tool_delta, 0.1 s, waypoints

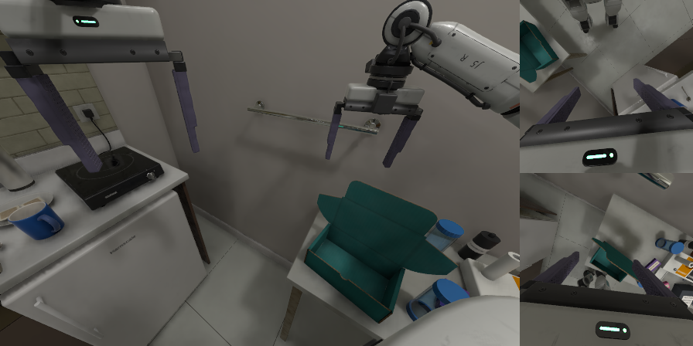R 249 224 385, 0 100 0, 96 0 -28, 128. L -175 129 240, 0 100 0, -91 0 -42, 128. Base. Camera 561, 0 58 82, 100 0 0

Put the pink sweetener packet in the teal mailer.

R500501500501499499500 L500500501 B500500447
